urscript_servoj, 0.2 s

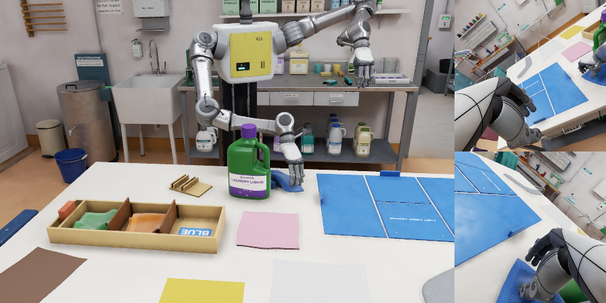R joints 47 18 -68 80 11 -74 82, 700 -13 40, 5 -1 -100, 99 -12 5, 42, tips 14 22 134, 25 80 135, 6 80 136, -11 80 131. L joints 114 99 -123 137 63 -41 57, 545 344 362, 0 0 -100, -97 26 0, 31, tips 15 -27 134, 25 -74 135, 7 -74 135, -11 -74 131. Torso joints 891. Base. Camera 1919 -615 746, -89 24 -40, 27 96 -4
servoj([0.8290, 0.3178, -1.1807, 1.3960, 0.1849, -1.2881, 1.4323]) # right
rq_move(152) # right
set_thumb([0.014, 0.022, 0.134]) # right
set_index([0.025, 0.080, 0.135]) # right
set_middle([0.006, 0.080, 0.136]) # right
set_ring([-0.011, 0.080, 0.131]) # right
servoj([1.9921, 1.7229, -2.1427, 2.3845, 1.1027, -0.7195, 0.9927]) # left
rq_move(180) # left
set_thumb([0.015, -0.027, 0.134]) # left
set_index([0.025, -0.074, 0.135]) # left
set_middle([0.007, -0.074, 0.135]) # left
set_ring([-0.011, -0.074, 0.131]) # left
set_torso([0.891])
set_base([0.000, 0.000, 0.0000])

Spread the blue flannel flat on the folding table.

servoj([0.8205, 0.3090, -1.2077, 1.3534, 0.1708, -1.2445, 1.4573]) # right
rq_move(153) # right
set_middle([0.006, 0.079, 0.136]) # right
servoj([1.9893, 1.7220, -2.1436, 2.3846, 1.0980, -0.7176, 0.9957]) # left
set_ring([-0.011, -0.074, 0.132]) # left
set_torso([0.892])
